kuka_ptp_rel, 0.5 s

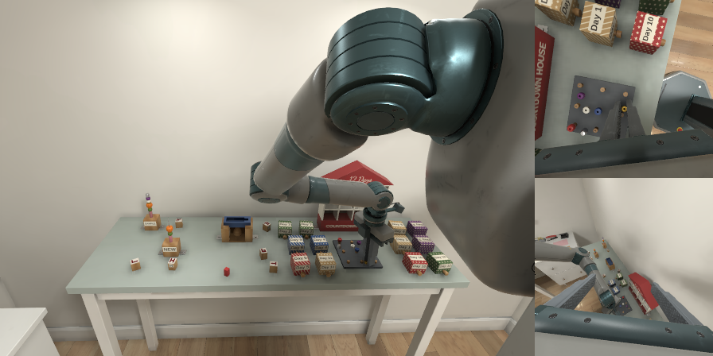R joints 68 32 -35 123 -92 87 19, 541 -34 598, 23 73 -65, 91 -40 -13, 128. L joints 45 24 -85 97 45 -75 -165, 489 45 25, 6 -11 -99, -86 -50 0, 13. Torso joints 923. Base. Camera -265 318 662, 90 11 -43, 13 -99 4

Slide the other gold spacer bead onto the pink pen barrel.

L: PTP_REL {A1 3.91, A2 1.69, A3 1.69, A4 8.11, A5 3.52, A6 -6.47, A7 3.56}
L: GRIP(11.1)
